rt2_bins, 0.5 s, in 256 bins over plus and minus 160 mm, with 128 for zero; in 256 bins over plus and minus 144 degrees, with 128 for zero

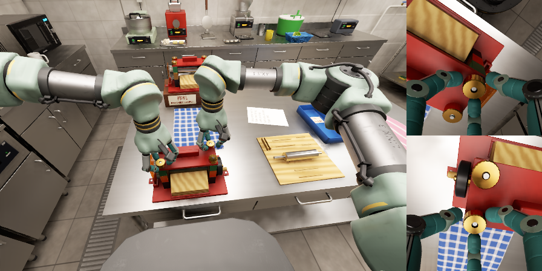R 480 -81 158, 0 0 -100, 33 94 0, 33, tips 0 -25 146, 21 12 146, -21 12 146. L 420 86 158, 0 0 -100, -88 47 0, 34, tips 0 25 146, 22 -12 147, -21 -12 147. Base. Head -7 45. Camera 108 -10 570, 70 -9 -71, -12 -99 0

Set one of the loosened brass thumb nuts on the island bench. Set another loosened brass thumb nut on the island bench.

0 128 128 129 128 128 129 234 128 133 128 123 125 128 133 126 128 127 128 128 128 128 129 234 128 124 128 124 130 128 132 131 128 128 128 128 128 128
